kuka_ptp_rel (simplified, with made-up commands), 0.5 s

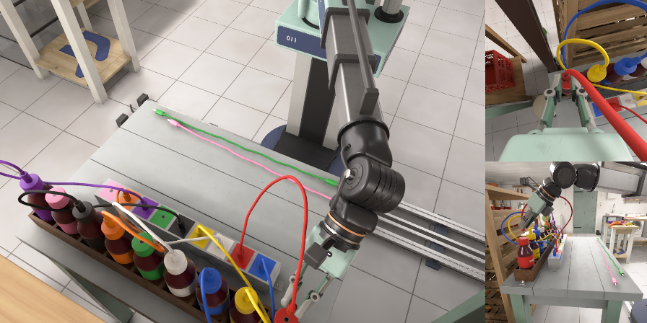R joints -24 95 154 153 -28 -59 42, 908 274 1041, 69 -14 -71, -20 -98 0, 15. Torso joints 649. Base. Camera 1108 287 1666, -52 -29 -80, -48 88 -1

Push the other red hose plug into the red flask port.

PTP_REL {A1 0.10, A2 -0.12, A3 0.7, A4 0.7, A5 0.03, A6 0.14, A7 -0.04}
GRIP(0.0)
